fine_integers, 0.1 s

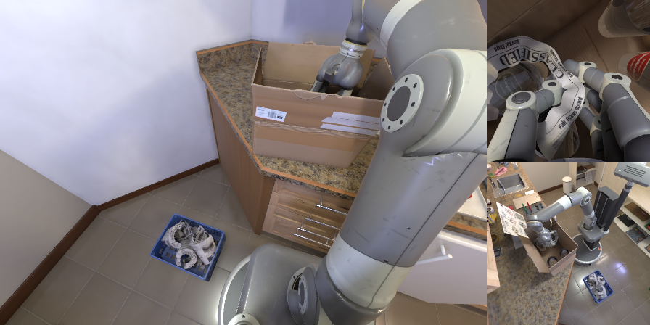R 564 75 1063, -18 10 -98, 50 87 0, 0, tips 0 -10 176, 30 0 176, 0 12 180, -30 0 176. Base. Camera 11 178 1460, 57 17 -81, 29 -96 0
56447,7454,106328,-7631,-28388,-810,0,0,-1015,17617,3034,2,17550,0,1219,17962,-3035,4,17584,0,0,0

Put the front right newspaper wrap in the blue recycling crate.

56455,7462,107416,-7631,-28389,-814,0,0,1039,16558,3034,-478,17310,0,-446,17331,-3034,-499,17334,1,6,-3
